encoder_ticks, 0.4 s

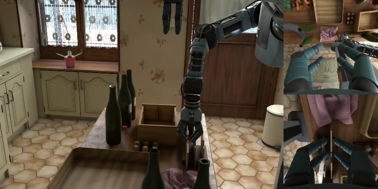R joints 69 -8 -116 71 76 -63 85, 360 97 150, 0 0 -100, 100 5 0, 14, tips 19 -15 131, 19 15 131, -19 15 131, -19 -15 131. L joints 137 49 -114 100 -59 99 -43, 440 228 597, 0 0 -100, 0 -100 0, 33, tips 19 24 131, 19 -24 131, -19 -24 131, -19 24 131. Torso joints 872. Base. Camera 367 1200 724, 16 -93 -34, -98 -18 1
2837,1952,733,2852,2912,1331,3010,14,19,-15,131,19,15,131,-19,15,131,-19,-15,131,3610,2606,753,3182,1380,3170,1554,33,19,24,131,19,-24,131,-19,-24,131,-19,24,131,872,0,0,2048

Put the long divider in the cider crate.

2783,1931,716,2771,2898,1363,2973,15,19,-15,131,19,15,131,-19,16,131,-19,-16,131,3610,2606,753,3182,1380,3170,1554,33,19,25,131,19,-25,131,-19,-25,131,-19,24,131,872,0,0,2048
